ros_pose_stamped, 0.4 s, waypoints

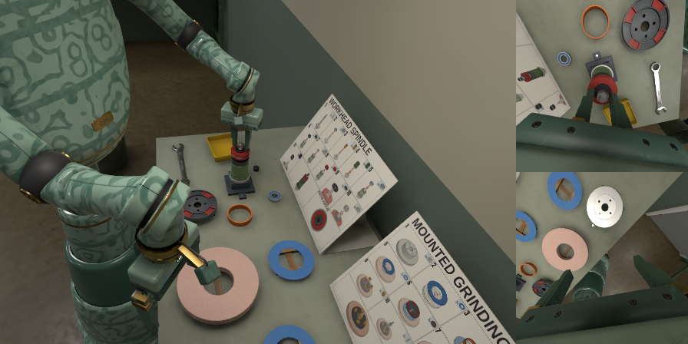R 468 -239 279, 0 0 -100, 0 -100 0, 110. L 344 297 177, -1 1 -100, -100 -9 1, 28. Base. Camera 684 -469 811, -25 70 -67, 92 39 6
right_pose: {position: {x: 0.4681, y: -0.2386, z: 0.2787}, orientation: {x: -1.000, y: 0.000, z: 0.000, w: 0.000}}
right_gripper: {position: 0.1100}
left_pose: {position: {x: 0.3443, y: 0.2970, z: 0.1771}, orientation: {x: -0.738, y: 0.674, z: 0.005, w: 0.001}}
left_gripper: {position: 0.0281}
base: {forward: 0.0000, left: 0.0000, turn_left: 0.000}

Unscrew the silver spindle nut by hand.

right_pose: {position: {x: 0.4686, y: -0.2385, z: 0.2784}, orientation: {x: -1.000, y: 0.000, z: 0.000, w: 0.000}}
left_pose: {position: {x: 0.3444, y: 0.2963, z: 0.1770}, orientation: {x: -0.726, y: 0.687, z: 0.006, w: 0.000}}
left_gripper: {position: 0.0333}
